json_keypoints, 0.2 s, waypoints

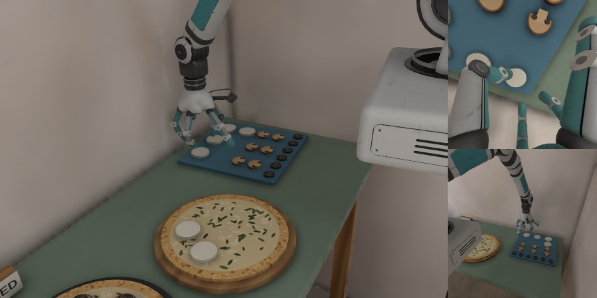R 640 -169 76, -1 1 -100, 54 84 0, 64, tips 0 -40 142, 113 -37 129, 23 32 142, -23 32 142, -113 -37 129. Base. Camera 107 694 574, 41 -78 -47, -89 -44 -5
{"arm": {"points": [641.0, -169.5, 196.0, 617.7, -204.1, 75.9, 662.6, -133.6, 76.0], "thumb": [0.0, -39.7, 141.7], "index": [113.0, -36.6, 128.9], "middle": [23.4, 32.3, 141.7], "ring": [-23.4, 32.2, 141.7], "little": [-113.2, -36.8, 128.8]}, "base": [0.0, 0.0, 0.000]}

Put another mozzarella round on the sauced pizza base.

{"arm": {"points": [650.3, -184.4, 174.0, 625.1, -217.6, 54.0, 674.8, -150.6, 54.0], "thumb": [0.0, -39.1, 141.8], "index": [113.0, -36.5, 128.9], "middle": [23.5, 32.3, 141.9], "ring": [-23.3, 32.2, 141.6], "little": [-113.9, -37.1, 128.1]}, "base": [0.3, 0.0, 0.000]}
